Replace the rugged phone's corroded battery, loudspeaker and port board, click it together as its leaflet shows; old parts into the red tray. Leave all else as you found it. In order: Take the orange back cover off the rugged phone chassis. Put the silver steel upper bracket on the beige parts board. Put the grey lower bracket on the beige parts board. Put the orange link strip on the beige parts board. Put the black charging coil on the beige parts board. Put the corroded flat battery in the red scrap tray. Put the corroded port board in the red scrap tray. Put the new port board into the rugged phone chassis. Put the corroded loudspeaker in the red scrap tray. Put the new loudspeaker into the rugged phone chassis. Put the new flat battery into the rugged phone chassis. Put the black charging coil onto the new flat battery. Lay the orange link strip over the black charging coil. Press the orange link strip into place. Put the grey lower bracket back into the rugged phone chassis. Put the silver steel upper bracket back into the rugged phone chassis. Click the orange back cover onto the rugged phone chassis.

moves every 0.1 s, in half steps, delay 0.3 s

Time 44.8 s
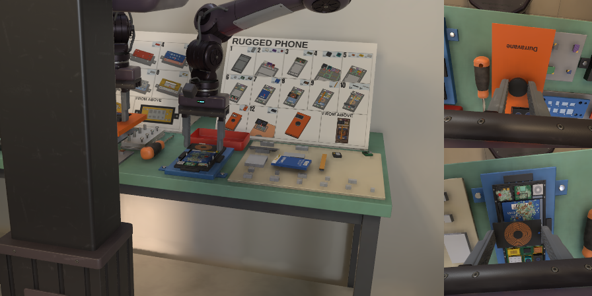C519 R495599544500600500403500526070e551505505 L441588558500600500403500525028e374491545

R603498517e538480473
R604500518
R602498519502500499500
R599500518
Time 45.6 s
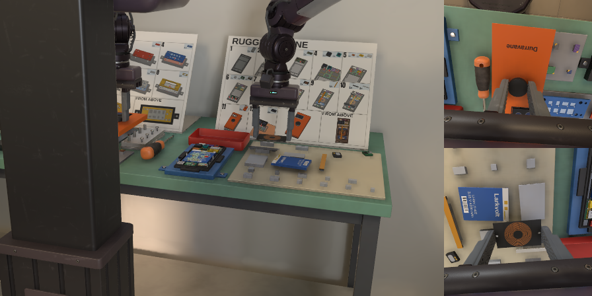C519 R538596552500600500403500526070e569495494 L441588558500600500403500525028e374491545

R511522500
R499514498
hold
hold
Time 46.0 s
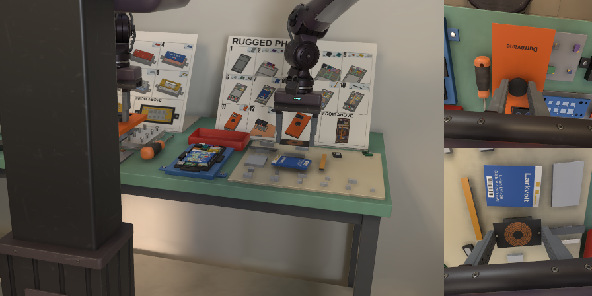C519 R550601555500600500403500526070e570495492 L441588558500600500403500525028e374491545

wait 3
R497496499
hold
R497498497
hold
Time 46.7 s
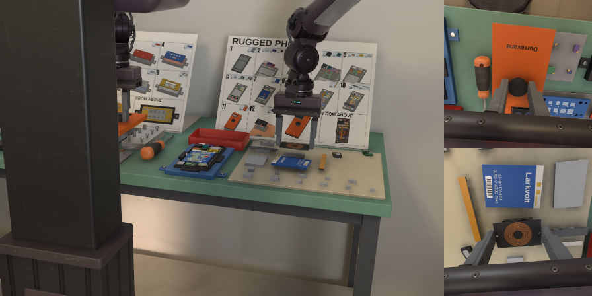C519 R550602555500600500403500526070e569496493 L441588558500600500403500525028e374491545

hold
R501512497e490502513
R500526496
R498524496
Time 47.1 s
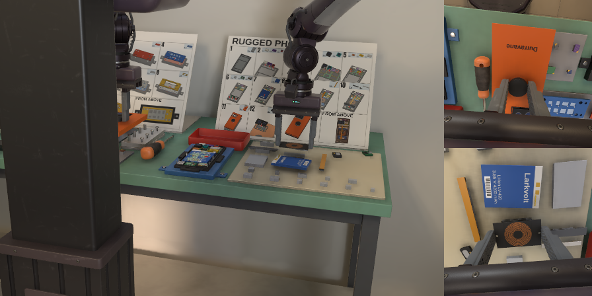C519 R549602555500600500403500526070e569496493 L441588558500600500403500525028e374491545

R498518496
hold
R498502496
hold
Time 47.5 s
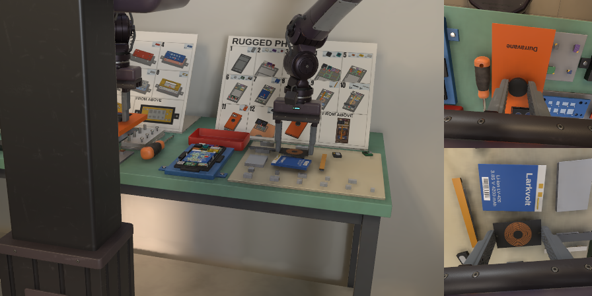C519 R550606554500600500403500526070e568497494 L441588558500600500403500525028e374491545

R499498498
hold
hold
R499498498500500500510
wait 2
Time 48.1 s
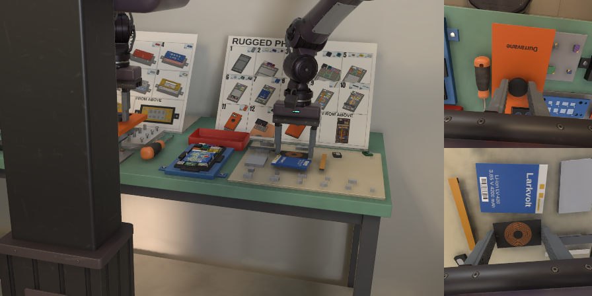C519 R550608554500600500403500526070e567498494 L441588558500600500403500525028e374491545

hold
hold
hold
hold
hold
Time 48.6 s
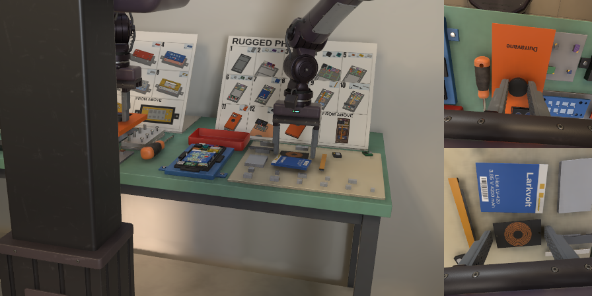C519 R550608554500600500403500526080e567498494 L441588558500600500403500525028e374491545

R499484498
R497468497
R487446495
R469432489
R439444485
R411468475e491496515
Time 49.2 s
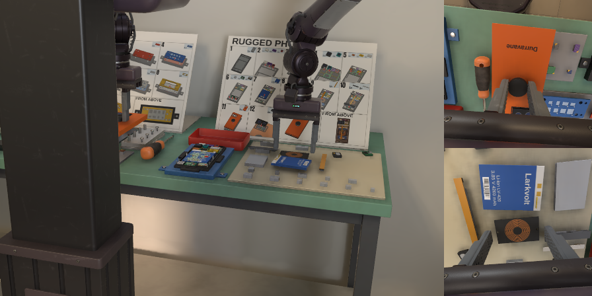C519 R549603554500600500403500526080e569497493 L441588558500600500403500525028e374491545

R397484473e482504523
R396494475
R394500472
R395500473
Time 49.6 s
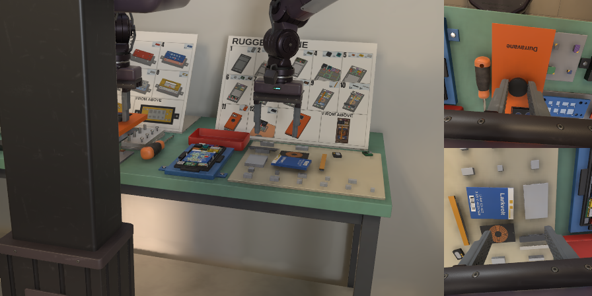C519 R534593550500600500403500526080e571493493 L441588557500600500403500525028e374491545

R397500473
R399500472
R411500475e453516533
R428502479e458510529
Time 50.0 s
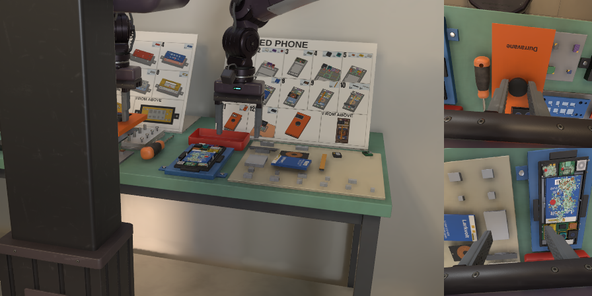C519 R511593545500600500403500526080e564497498 L441588558500600500403500525028e374491545

R451504486
R472508490
R489504494
R498500496
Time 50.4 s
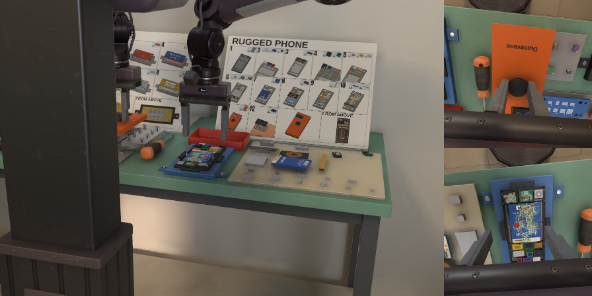C519 R493593540500600500403500526080e554501505 L441588558500600500403500525028e374491545

hold
hold
hold
hold
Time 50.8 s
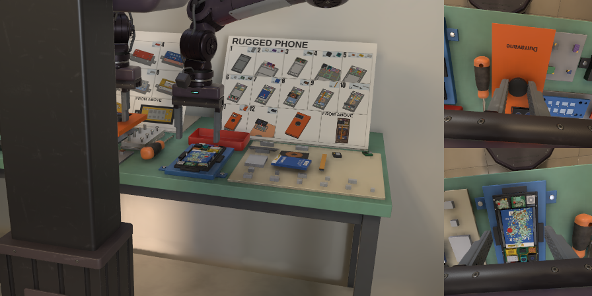C519 R490594540500600500403500526080e552503506 L441588558500600500403500525028e374491545

hold
hold
R503500497
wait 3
R499510498500500500491
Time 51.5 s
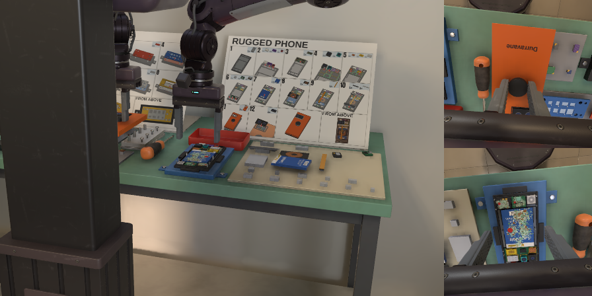C519 R491595540500600500403500526080e552503506 L441588558500600500403500525028e374491545

R499524498
R501530497
R501530497
R499528498
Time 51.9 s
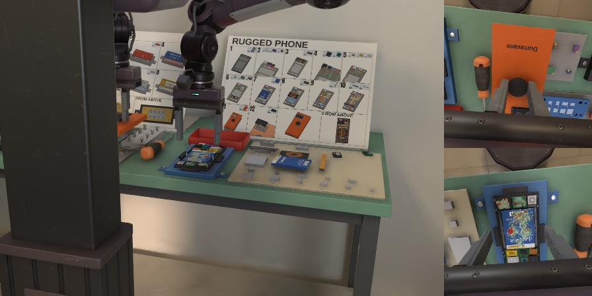C519 R491596540500600500403500526080e552503506 L441588558500600500403500525028e374491545

R501526497
R501520497
R501514497
hold
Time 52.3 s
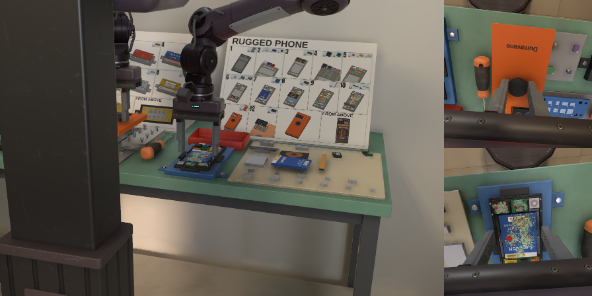C519 R491603540500600500403500526071e550506505 L441588558500600500403500525028e374491545

R501502497
hold
hold
R501500497500500500460
R501500497500500500460
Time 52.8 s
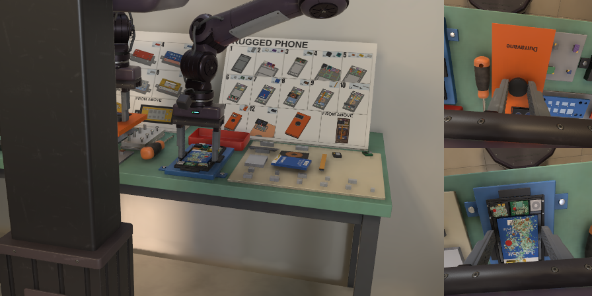C519 R491606540500600500403500526071e549507505 L441588558500600500403500525028e374491545

R501500497500500500460
hold
R501500497500500500460
R501500497500500500490
R501494497500500500490
R501486497500500500490
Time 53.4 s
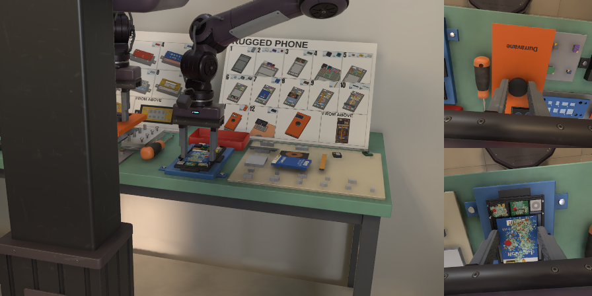C519 R491606540500600500403500526058e550507505 L441588558500600500403500525028e374491545

R503470507
R504454520
R508454544e492470523
R512468573
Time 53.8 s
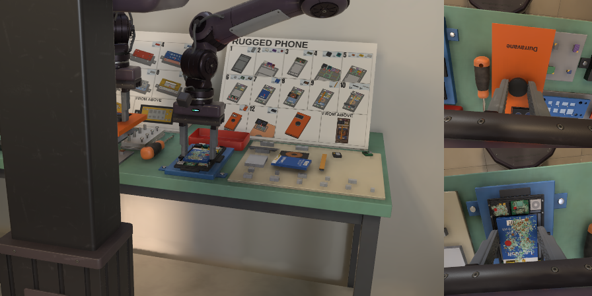C519 R491604540500600500403500526058e550507505 L441588558500600500403500525028e374491545

R515482591
R518492597
R518496597
R518500592
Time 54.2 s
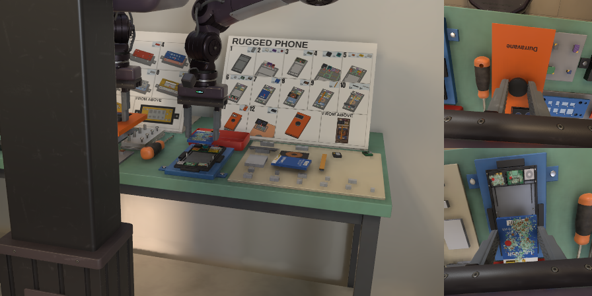C519 R493596552500600500403500526058e548502509 L441588558500600501403500525028e374491545

R518504582
R514510568
R511516545
R507520521
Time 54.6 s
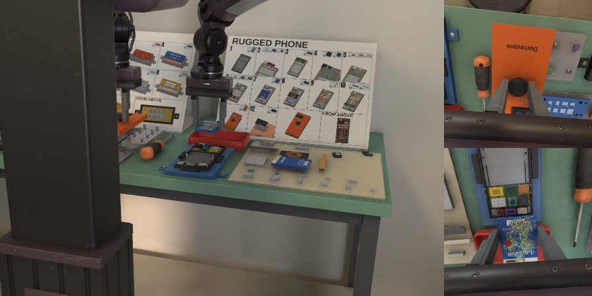C519 R497596574500600499403500526058e536499516 L441588558500600500403500525028e374491545

R503516503
R503506497
hold
hold
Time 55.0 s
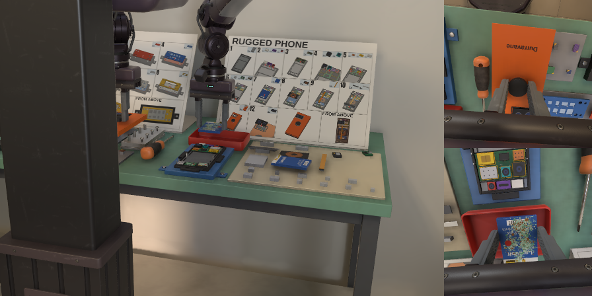C519 R498600583500600499403500526058e522499520 L441588558500600500403500525028e374491545

hold
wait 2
R501494493
R502494490
hold
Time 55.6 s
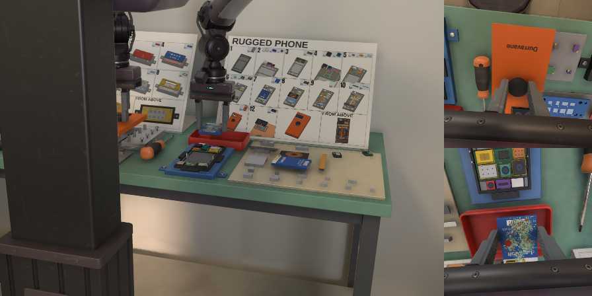C519 R498601583500600500403500526058e520500520 L441588558500600500403500525028e374491545

hold
hold
hold
R499512494
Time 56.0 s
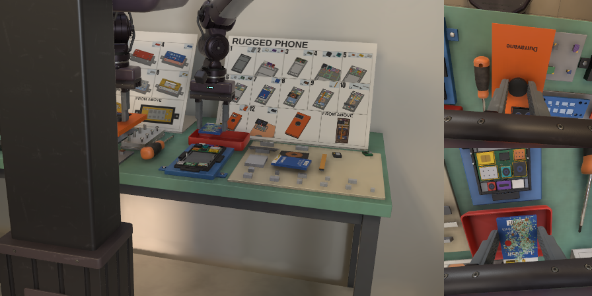C519 R499601583500600500403500526058e522499520 L441588558500600500403500525028e374491545

R500526496
R502528495
R501526493
R501520493e448510496
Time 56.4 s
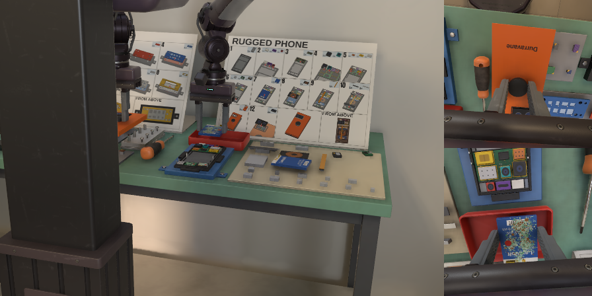C519 R498603583500600500403500526058e520500520 L441588558500600500403500525028e374491545

R501510493e455506496
R502500495e471502497
Re487502495
hold
